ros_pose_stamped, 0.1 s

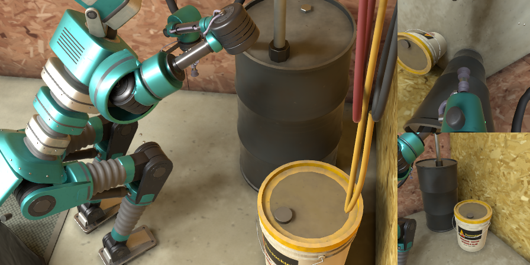R 372 -83 621, -6 -15 -99, -18 97 -14, 40. Camera -250 -1180 1831, 32 57 -76, 82 -57 -9
pose: {position: {x: 0.3720, y: -0.0831, z: 0.6213}, orientation: {x: 0.088, y: -0.993, z: 0.073, w: 0.038}}
gripper: {position: 0.0400}

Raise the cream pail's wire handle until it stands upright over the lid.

pose: {position: {x: 0.3718, y: -0.0882, z: 0.6143}, orientation: {x: 0.097, y: -0.991, z: 0.082, w: 0.041}}
